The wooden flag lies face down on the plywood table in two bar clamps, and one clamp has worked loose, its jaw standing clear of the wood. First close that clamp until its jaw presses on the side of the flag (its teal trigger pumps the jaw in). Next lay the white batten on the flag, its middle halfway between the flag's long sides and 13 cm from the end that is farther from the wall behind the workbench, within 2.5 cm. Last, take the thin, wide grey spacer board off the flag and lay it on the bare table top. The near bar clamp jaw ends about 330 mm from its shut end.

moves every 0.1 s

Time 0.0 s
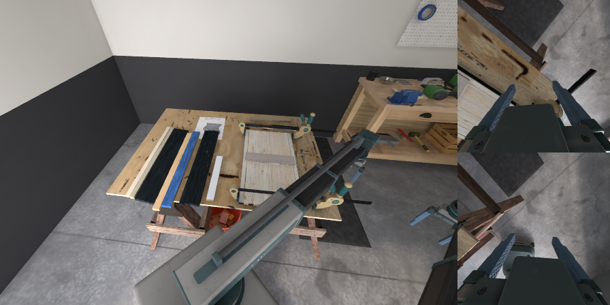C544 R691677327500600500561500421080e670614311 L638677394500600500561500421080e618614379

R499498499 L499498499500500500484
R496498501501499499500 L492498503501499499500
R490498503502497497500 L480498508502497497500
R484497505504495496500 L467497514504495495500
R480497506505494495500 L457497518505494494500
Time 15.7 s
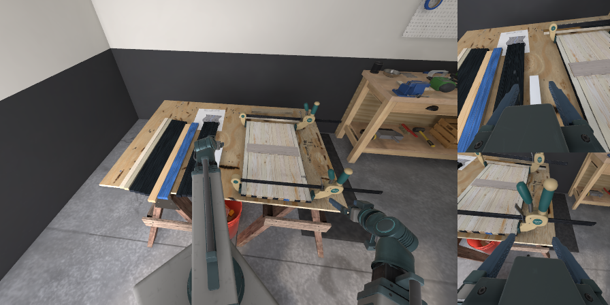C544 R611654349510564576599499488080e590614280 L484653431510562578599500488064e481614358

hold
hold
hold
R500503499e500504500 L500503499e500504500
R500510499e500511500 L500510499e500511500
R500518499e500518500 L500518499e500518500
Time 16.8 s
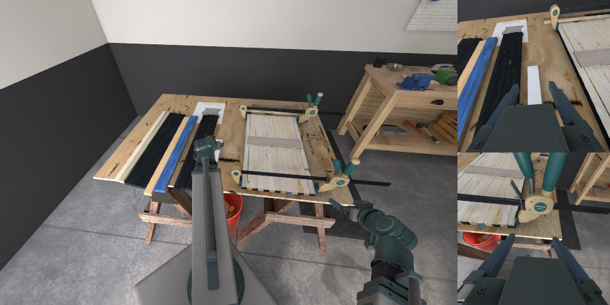C544 R611655349510565575599499488080e590613281 L484654431509563577599500488064e481613358

R500525499e500522501 L500524499e500522501
R500523499e500522500 L500523499e500522500
R500519499e500522498 L500519499e500522498
R500511499e500516497 L500511499e500516498
hold
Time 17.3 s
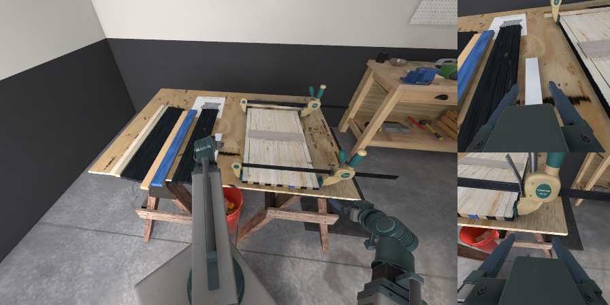C544 R611654349510564576599499488080e590614280 L484653431510562578599500488064e481614357

hold
hold
hold
L498508492495500501500
L497516485490500501500
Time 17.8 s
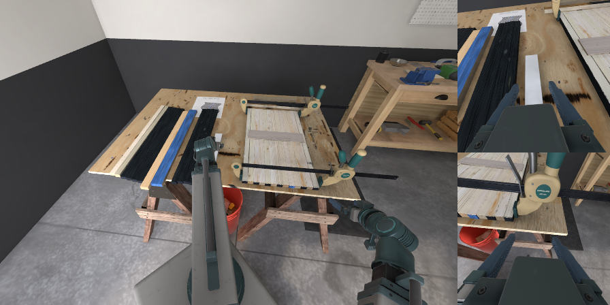C544 R611654349510564576599499488080e590614280 L484655430509564576599500488064e481614357

L497519482488500501500
L497517484489500501500
L498510490493501501500
L499503496
L500500498499500500500
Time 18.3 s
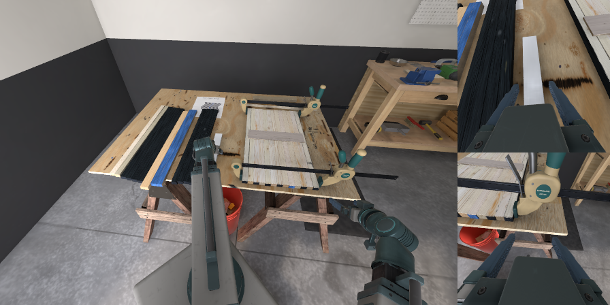C544 R611654349510564576599499488080e590614280 L482662424509575565599500487064e480614358

L500499499500500500462
hold
hold
hold
hold
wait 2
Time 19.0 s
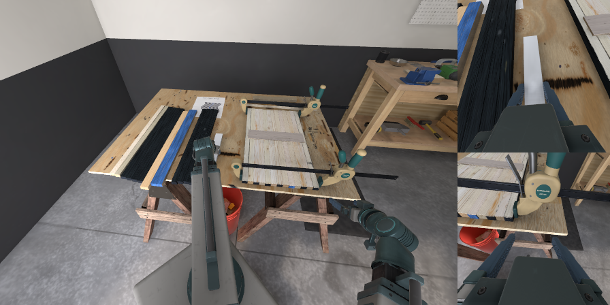C544 R611654349510564576599499488080e590614280 L482662424509575565599500487040e480614358

hold
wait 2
R500497499 L500496499
R500490499e500491500 L500490499e501491500
R500481499e500483500 L500481499e500483500
R500476499e500478500 L500476499e500478500
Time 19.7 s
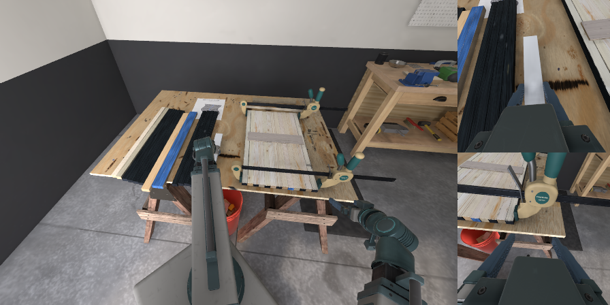C544 R611654349510564576599499488080e590616280 L482662424509575566599500487039e480616358

R500476499e500478500 L500476499e500478500
R500481499e500482500 L500481499e500482500
R500489499e500490500 L500489499e501490500
hold
hold
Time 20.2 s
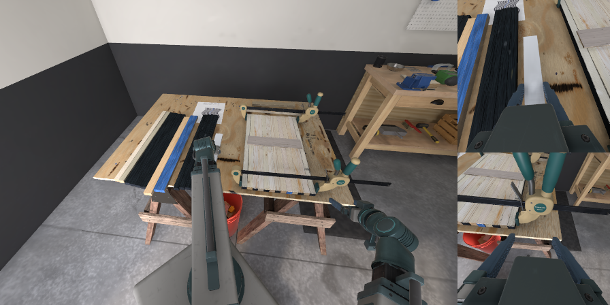C544 R611654349510564576599499488080e590614280 L482662424509575565599500487039e480614358

hold
hold
L507498500500504500500
L514498501500509500500
L521498502500514500500
L526499503500518500500
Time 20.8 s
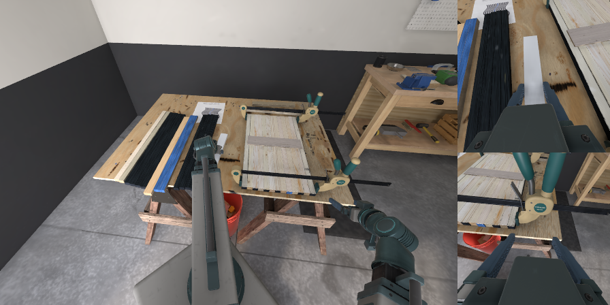C544 R611654349510564576599499488080e590614280 L488662425516575564597500475039e481614360

L528499503500519500500
L528498502500519500500
L527498502500518500500
L527498502500518500500
L527498501500518500500
